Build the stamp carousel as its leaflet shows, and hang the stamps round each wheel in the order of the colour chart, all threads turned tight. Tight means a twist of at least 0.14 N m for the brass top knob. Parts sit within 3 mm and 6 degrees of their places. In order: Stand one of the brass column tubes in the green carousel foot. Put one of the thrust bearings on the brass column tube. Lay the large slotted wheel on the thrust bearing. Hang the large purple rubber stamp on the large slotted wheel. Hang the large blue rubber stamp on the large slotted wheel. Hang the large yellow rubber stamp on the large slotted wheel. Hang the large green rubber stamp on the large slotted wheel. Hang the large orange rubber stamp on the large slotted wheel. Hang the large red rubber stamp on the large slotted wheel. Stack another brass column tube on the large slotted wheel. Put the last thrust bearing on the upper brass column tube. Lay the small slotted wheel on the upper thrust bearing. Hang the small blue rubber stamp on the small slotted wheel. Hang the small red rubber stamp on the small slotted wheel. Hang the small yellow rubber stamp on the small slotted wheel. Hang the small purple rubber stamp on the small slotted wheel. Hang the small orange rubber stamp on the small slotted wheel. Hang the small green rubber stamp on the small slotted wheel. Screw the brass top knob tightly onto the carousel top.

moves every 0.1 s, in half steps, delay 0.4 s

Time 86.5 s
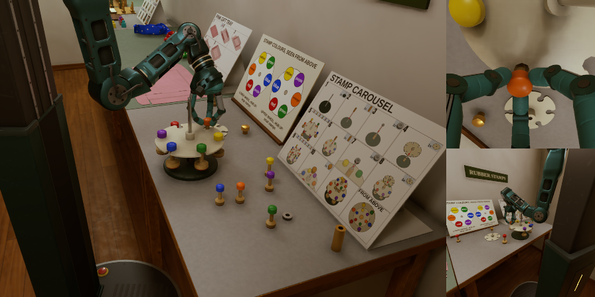C529 R490616503501600498423502564021t500480651i516509651m484509651e429584478

hold
hold
hold
Rt500506498i493496497m507496497
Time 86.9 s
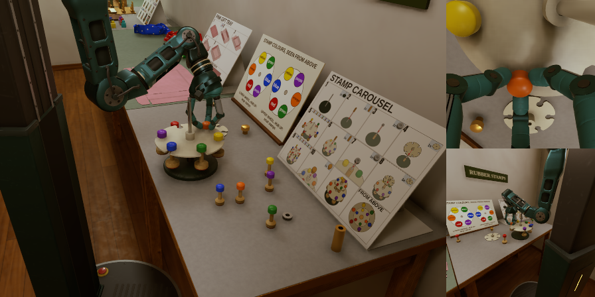C529 R490619502501600497423502564021t500480651i516509651m484509651e428584476

Rt500500501i499500500m501500500
Rt500499500i501500500m499500500
Rt500499500i501501500m499501500
Rt500498499i502501499m498501499
hold
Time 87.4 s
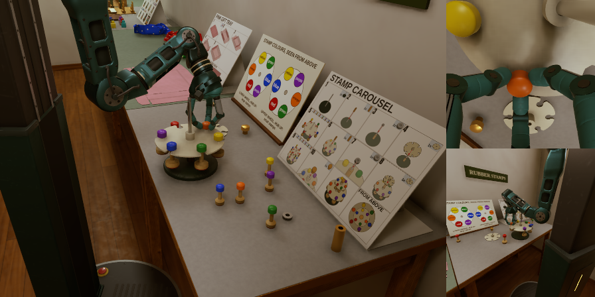C529 R490619502501600497423502564021t500480651i516509651m484509651e428584476

hold
Rt500499500i502501501m498501501
R500488500t500498500i503502501m497502501
R500470500t500498501i503502502
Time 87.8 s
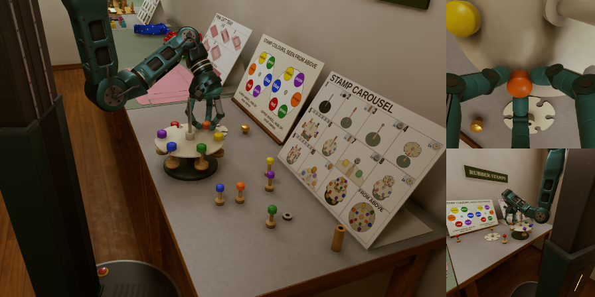C529 R490619502501600497423502564026t500478652i518510651m482510651e428584476

R496460505500496500500t500497501i504502501m497502501
R485464514501492502500
R469476526503486501500t500498500
R452490540503480501500m499501500
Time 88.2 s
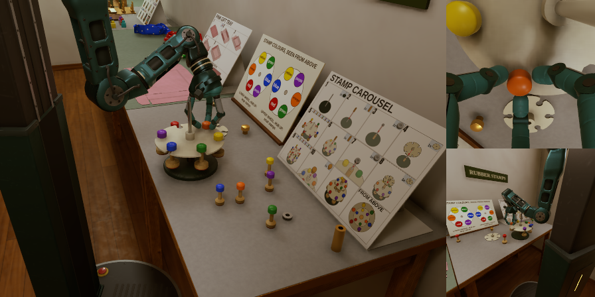C529 R490617502500600497423502564031t500476652i520512651m480512652e428584476

R436508552501476502500
R428522559501476502500
R427532557502476503500
R436536552502478503500
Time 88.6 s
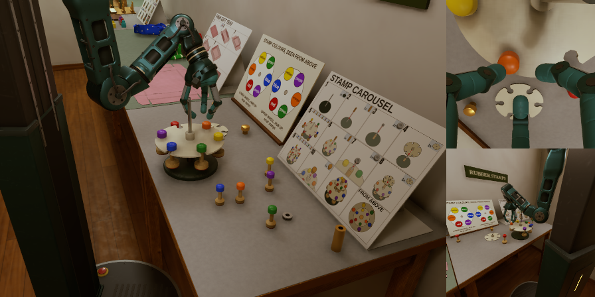C529 R485610506501600499418501558037t500473652i523513652m477513652e429584477

R448534542503480501500
R463526531503486501500
R477516520503490501500
R491508508
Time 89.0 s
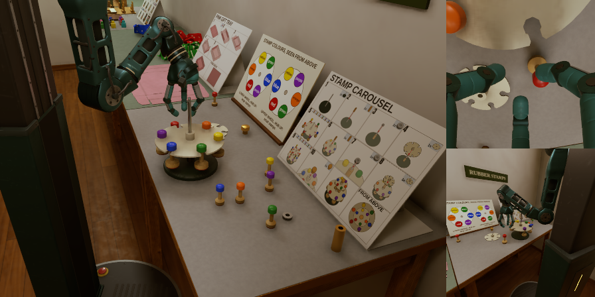C529 R470615518500600499409500542038t500473652i523514652m477513652e425585474

hold
hold
hold
R500512500
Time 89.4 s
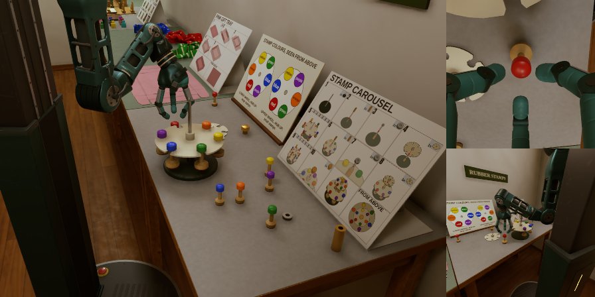C529 R464620524500600500406500533038t500473652i523514652m477514652e424585472

R502526499
R502534499
R500536500t500502500i498499500m502499500
R500528500t500508500i493496500m507496500
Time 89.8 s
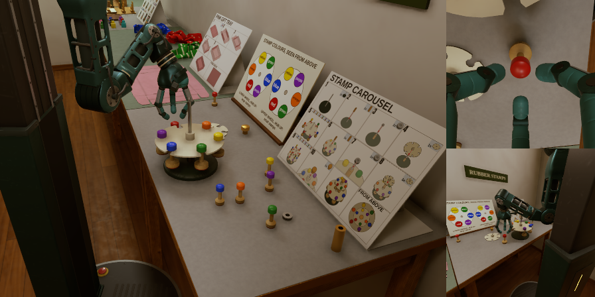C529 R464620524500600500406500533038t500473652i523514652m477514652e424584472

R500518500t500501500i498499500m502499500
Rt500504499i494496498m506496498
Rt500503500i497498500m503498500
hold
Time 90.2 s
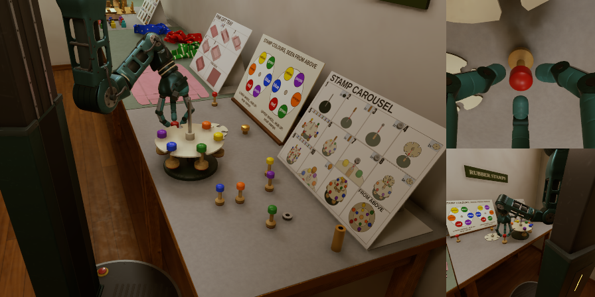C529 R464628524500600500406500533036t500474652i523513652m477513652e423584470

R500500500t500501501i502501501m498501501
R500498500t500501499i497498498m503498498
R500484500500502500500t500505497i492496496m508496496
R501466497500504500500t500507496i490494495m510494495
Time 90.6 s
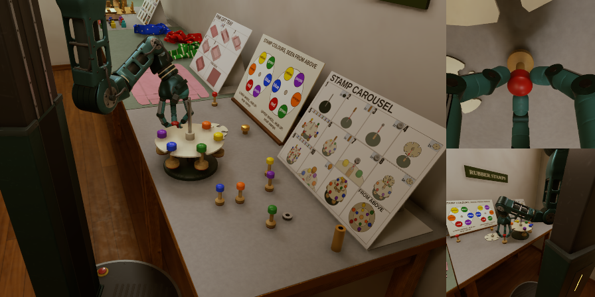C529 R464629524500600500406500533025t500479652i518510652m482510652e423584470

R502454485500508500500
R505450469500510500500
R509454457498508501500
R513464451498506501500
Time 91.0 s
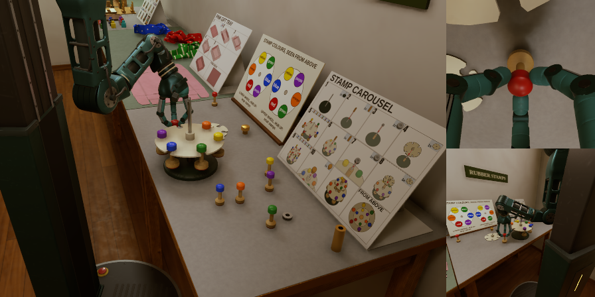C529 R464627524500600500406500534022t500480652i517510651m483510652e423584470

R511482456500504500500
R507496468500504500500
R504502484
hold
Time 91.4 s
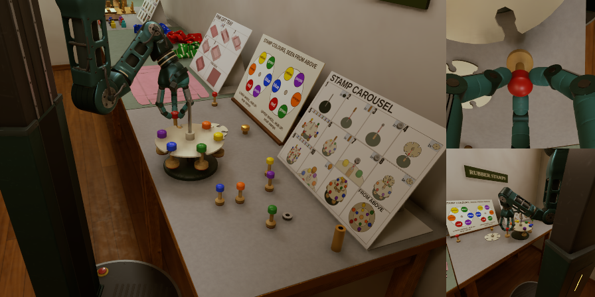C529 R465617517500600500408500539022t500480651i516509651m484509651e422584469

hold
hold
R504502491497500499500t500510496i487492493m513492493
R507504480t500511495i485491492m515491492
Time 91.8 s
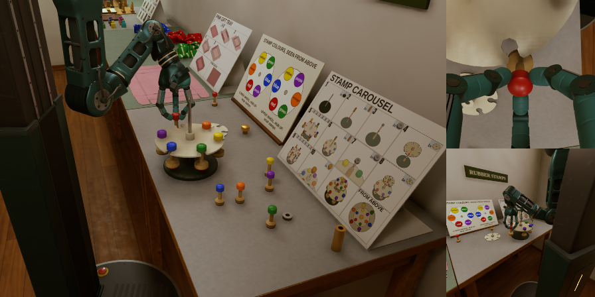C529 R466616511499600501409499541022t500480651i516509651m484509651e420584466

R511504472498500501500m515491492
R513502471
R512502474i486491492
R511504479i486491492m514491492
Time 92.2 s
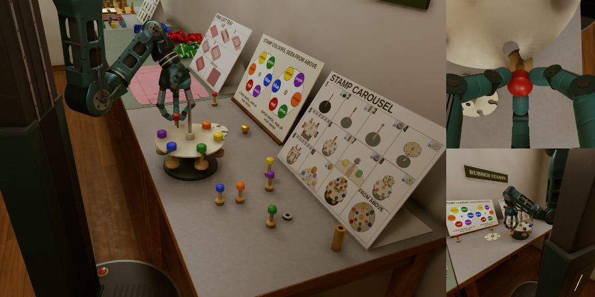C529 R467616510500600499409500541021t500481651i516509651m484509651e420584466

R507510489i486491492m514491492
R502516496
hold
R498504501
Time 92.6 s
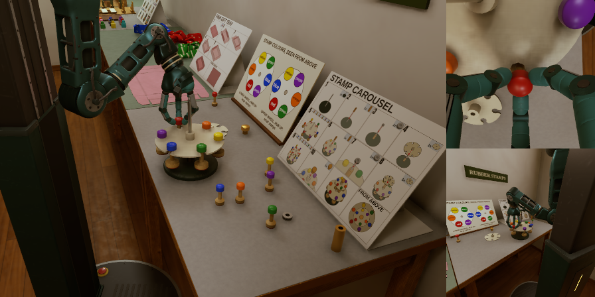C529 R470617504499600499409499541021t500481651i516509651m484509651e417584464

hold
hold
hold
Rt500508496i489493494m511493494
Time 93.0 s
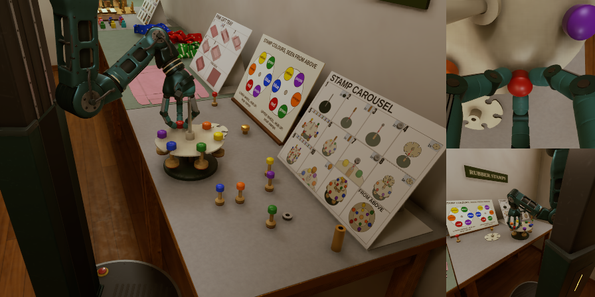C529 R470619503499600499409500541021t500481651i516509651m484509651e415583463

Rt500503499i496497498m504497498
Rt500499500i501500500m499500500
Rt500499500m499501500
Rt500498500i501501500m498501500
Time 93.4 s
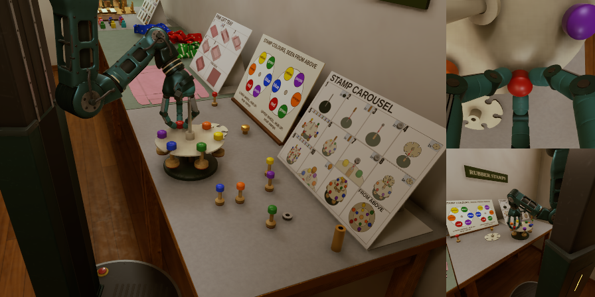C529 R470619503499600499409500541021t500481651i516509651m484509651e415583462

Rt500498500i502501500m498501500
hold
hold
R502496499t500499500
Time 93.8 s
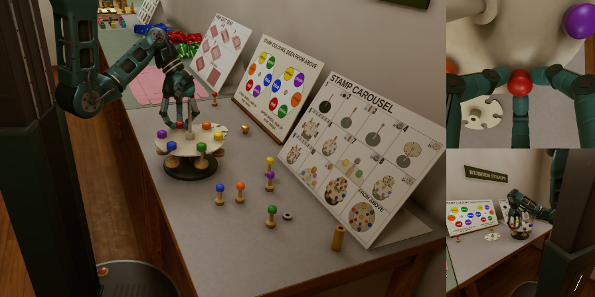C529 R470619503499600499409500541025t500478652i517510652m483510651e415583463

R502478499
R506456499m499501500
R524442497499502498500i502501500m498501500
R545436494498504497500t500499501i502501501m498501501
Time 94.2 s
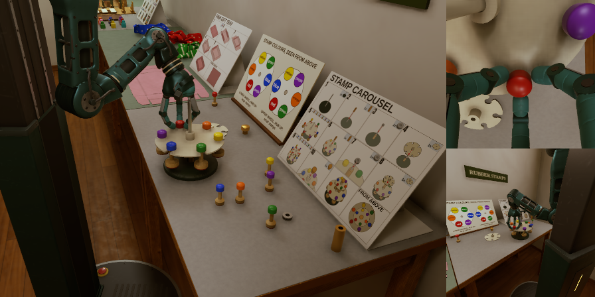C529 R470619503499600499409500541028t500477651i519511652m481511651e415583463

R570438489498506497500i502501501m498501501
R585444482498508497500
R593452468499508498500t500499500
R590460456497508499500
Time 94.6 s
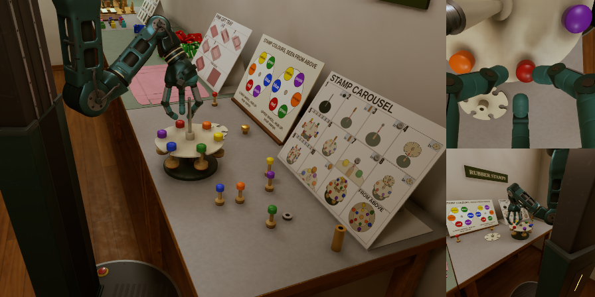C529 R473609502500600499409501542030t500476651i520512652m480512651e418584466

R585468443499508498500
R581474433500506500500
R576478424500506500500
R574482421500506500500
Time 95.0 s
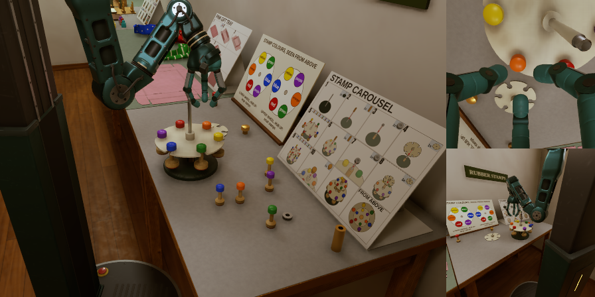C529 R491598497501600498412502547033t500475652i521512652m479512652e431584478

R570486419500506500500
R568488415500506500500
R565488414501506497500
R564490413501504497500
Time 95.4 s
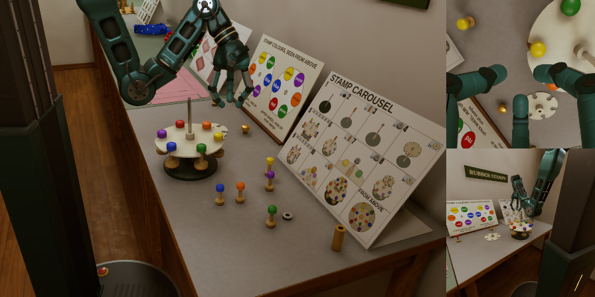C529 R508592482501600498414501551033t500475652i521512652m479512652e446581480

R563490411500504500500
R563490411500504500500
R564492413499506498500
R562492412499506498500
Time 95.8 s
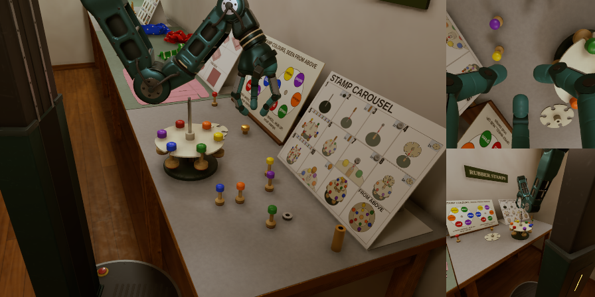C529 R523590464500600499416501555033t500474652i521512652m479512652e458578475

R562492412
R561492410499504498500
R561494410500504500500
R562494412500504500500
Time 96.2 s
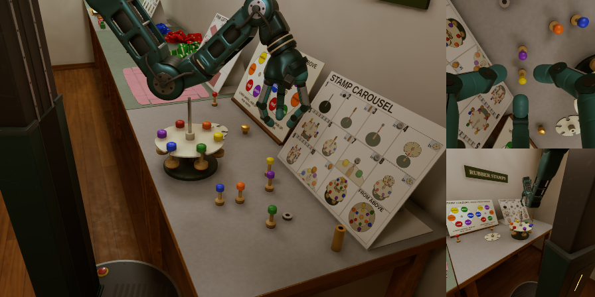C529 R536588445500600500418500558033t500474652i521512652m479512652e469571466

R562492412501504497500
R560492413499506498500
R553494424
R546496436499504498500
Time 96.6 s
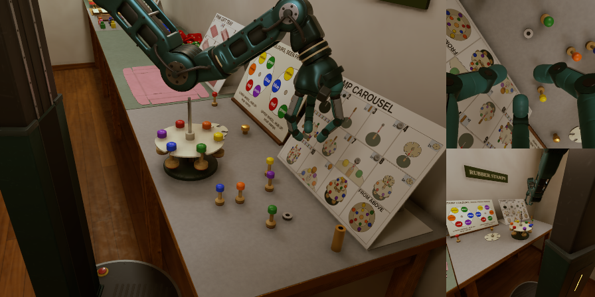C529 R549587426499600500420499560033t500474652i521512652m479512652e480562456

R533498455
R521496473
R510498489
hold
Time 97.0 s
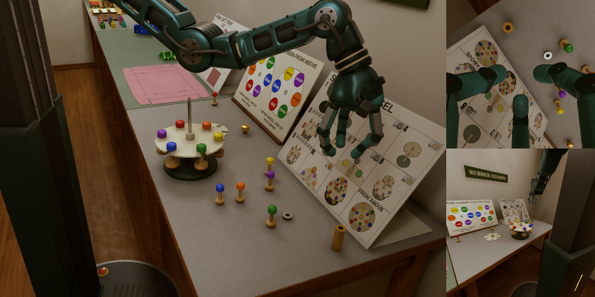C529 R561585408499600501422498563033t500474652i521512652m479512652e489547445

hold
hold
hold
R501504502
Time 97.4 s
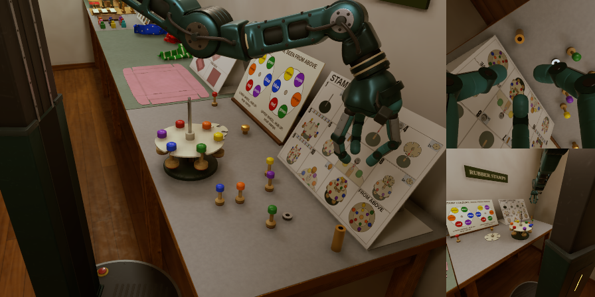C529 R565585402499600501423499563033t500474652i521512652m479512652e493539441

R500512500e500512500
R500524500e500526500
R500536500e500540500
R500546500e500546500
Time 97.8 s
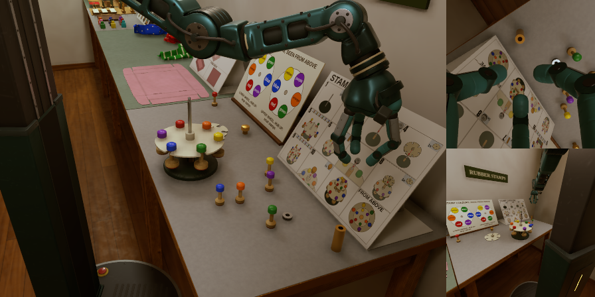C529 R565585402500600500423500563033t500474652i521512652m479512652e493539441

R500556500e498548501
R500554500e498546501
R500546500e500544500
R500544500e500544500
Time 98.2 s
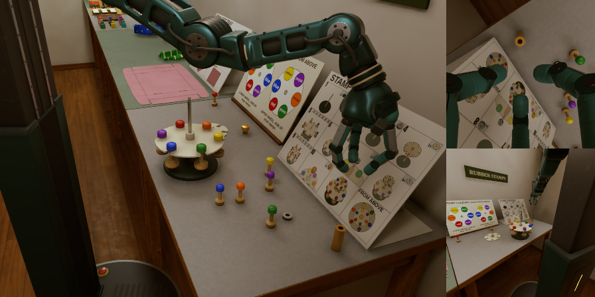C529 R565591403500600500423500563033t500474652i521512652m479512652e493544441

R500542500e500544500
R500542500e500544500
R500544500e500544500
R500542500e500544500
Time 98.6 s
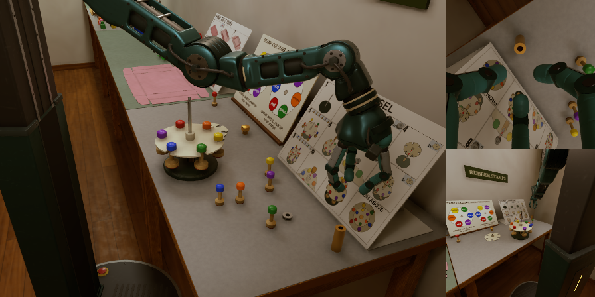C529 R565602402500600500423499563033t500474652i521512652m479512652e493554441

R500544500e500544500
R500542500e500544500
R500544500e500544500
R500540500e500544500
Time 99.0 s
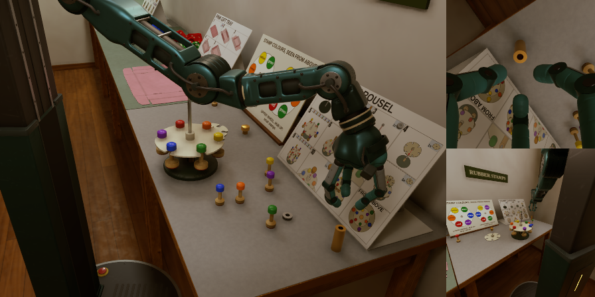C529 R565612402500600500423499563033t500474652i521512652m479512652e493563441

R500532500e500542500
R500518500e500528500
hold
hold
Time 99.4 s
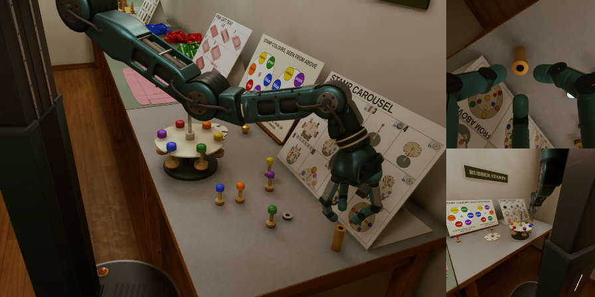C529 R565621402500600500423499563033t500474652i521512652m479512652e493573441

hold
hold
R501510502
R501518502
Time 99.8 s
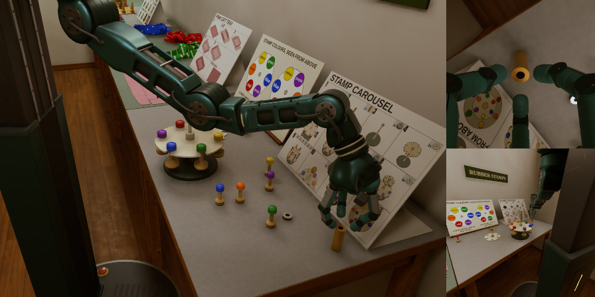C529 R565624402500600500423500563033t500474652i521512652m479512652e493579441

R500530500
R500538500
R500544500
R500540500t500502500i498499500m502499500
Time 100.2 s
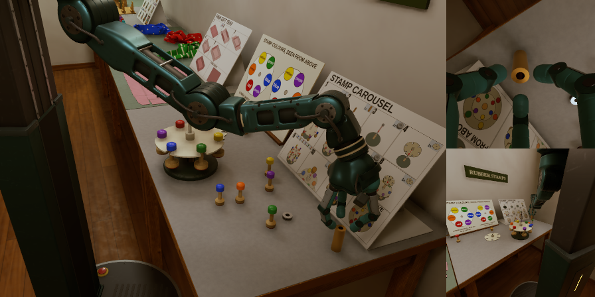C529 R565626403500600500423499563033t500474652i521512652m479512652e493579441

R500528500t500508500i496498500m504498500
R500518500t500510500i496497500
Rt500505500i496497500m504498500
Rt500503500i496497500m504498500
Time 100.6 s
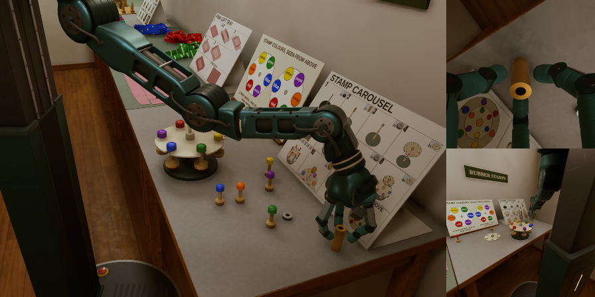C529 R565634403499600500423499563033t500475652i521512652m479512652e492580442

R500500500t500499500i496498500m504498500
Rt500503499i497498498m503498498
Rt500506497i493496496m506496496
hold
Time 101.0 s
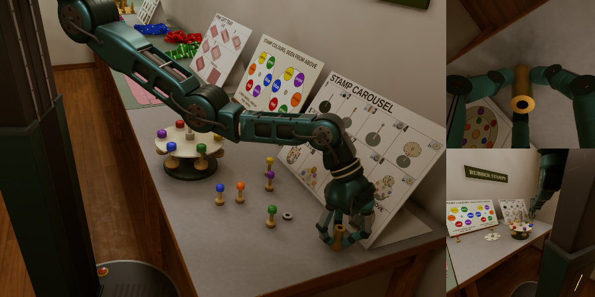C529 R565637403499600500423499563021t500483652i517510653m483510652e492580442

R500498500t500506497i492496496m507496496
R500486500
R500476500m508496497
R500480500t500506498i492495496
R500490500
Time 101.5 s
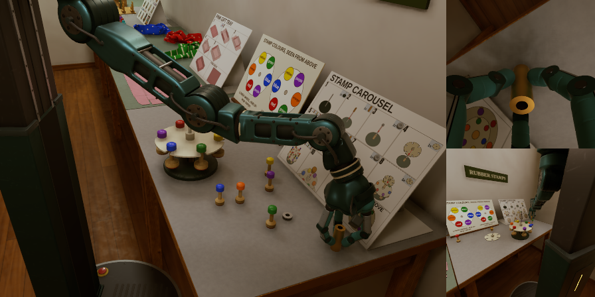C529 R565637403499600500423499563017t500484652i515508652m485509652e492580442

Rt500507497i490495495m510495495
Rt500508496i489494494m511494494
Ri489494494
Ri489494494m511494494 B494500500
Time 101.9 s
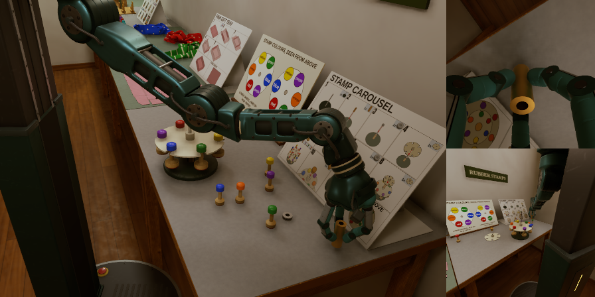C529 R565634402500600500423500563017t500484652i515508652m485509652e492580442

Ri489494494m511494494 B484500500
B472500500
B462500500
B452500501
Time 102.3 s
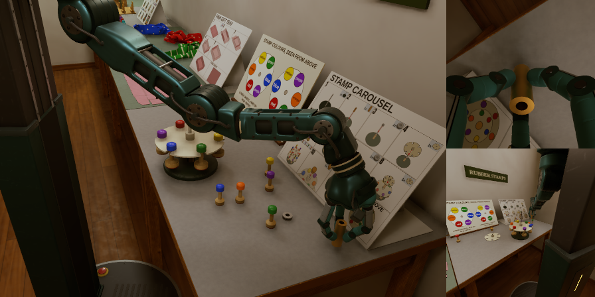C529 R565634402500600500423499563016t500485652i514508652m485509652e492580442

B445500501
Ri489495494m511495494 B439500501
Ri489495494m511495494 B435500500
Ri489495494m511495494 B433500500
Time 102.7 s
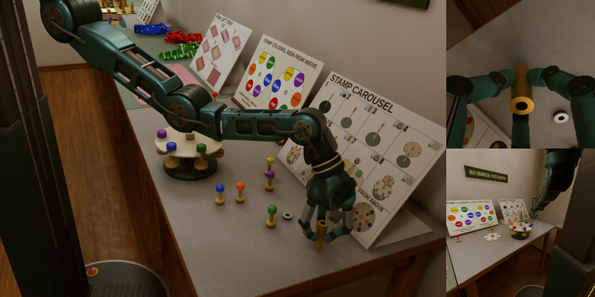C529 R552634402499600500423499563016t500485652i514508652m485509652e482580441

Ri489495495m511495494 B434500500
Rt500508496i489495495m511495494 B436500501
Ri489496495m511495494 B439500501
Ri489495494m511495494 B445500501
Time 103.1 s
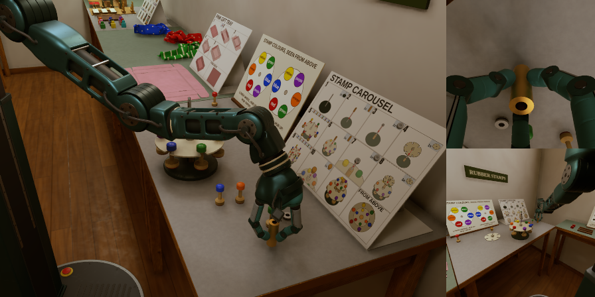C529 R530634402499600500422499563016t500485652i514508651m485509652e456580441

Ri489495495m511495495 B454500500
Ri489496495m511495495 B463500500
Ri489496495m511495495 B473500500
Ri489496494m512495494 B484500500
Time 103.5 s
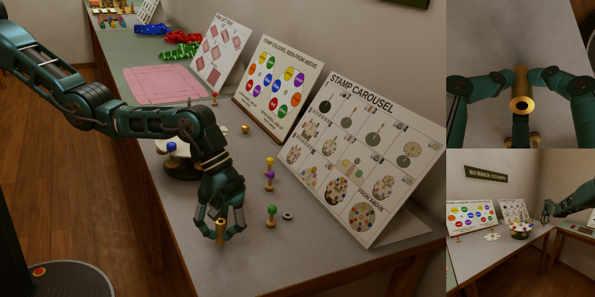C529 R499634402500600500422500563016t500485652i514508652m485509651e429580441

Ri488496494m512495494
Ri488496494m512495494
Ri489496495m512495495
Ri489496495m512495494
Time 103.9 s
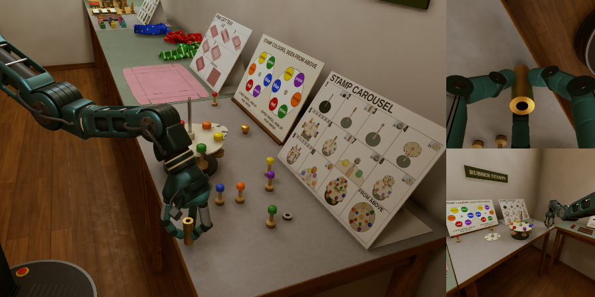C529 R484633401500600500422500563016t500485651i514508652m485509651e412580440

Ri489496495m512495494
Ri489497494m512495494
Ri488497494m512496494
Ri488497495m512496495
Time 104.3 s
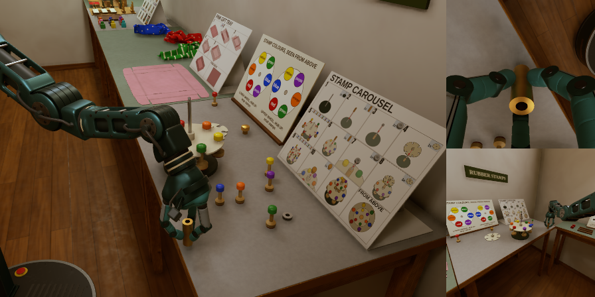C529 R484634401499600500422499563016t500485651i514508652m485509652e411580440

Ri489497495m512496494
Ri488497495m512496494
R497492507i488497495m512496494
R497476523500496500500i488497495m512496494
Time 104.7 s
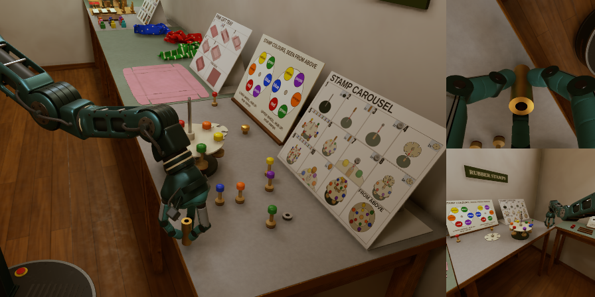C529 R484634401500600500422500563016t500485651i514508651m485509651e411580440

R498458543500492500500i488497495m512496495
R497440562500490500500i488497494m512496494
R496430575500488500500i488497494m512496494
R494424583500488500500i488497494m512496494
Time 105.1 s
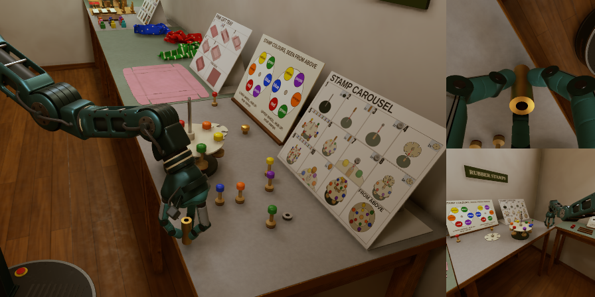C529 R483633402500600500422499563016t500485651i514508652m485509651e410580440

R493424586501488502500i488497495m512496494
R494426587501488502500i488497495m512496494
R495428589501488502500i488497495m512496494
R494430592501490502500i488497494m512496494
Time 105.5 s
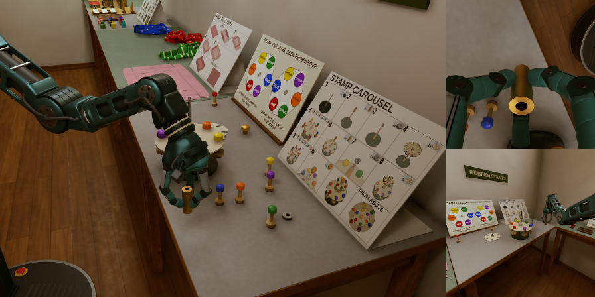C529 R483622413500600500418500558016t500485651i514508651m485509651e410585446

R494432592501490502500i488497494m512496494
R492434593500488500500i488497494m512496494
R492434593500486500500i488497495m513496494
R493438595501486502500i488498495m513496494
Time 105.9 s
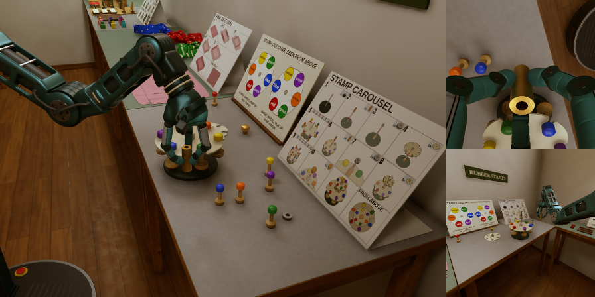C529 R482605434500600500413500549016t500485651i514508652m485509651e413584454

R495442596501486502500i488498495m513496494
R494448599501486502500i488497495m513496494
R492456600500486500500i488498495m513496494
R493468595500484500500i488498495m513496494
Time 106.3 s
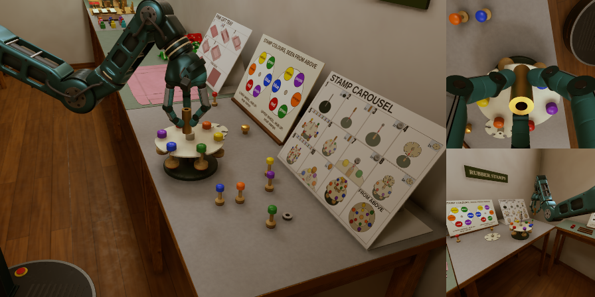C529 R480591454500600500409500541016t500485651i514508651m485509651e417580464

R494482583500486500500i488498494m513496494
R496494560500490500500i488498494m513496494
R498502536503494501500i488498495m513496494
R499502514i488498495m513496494
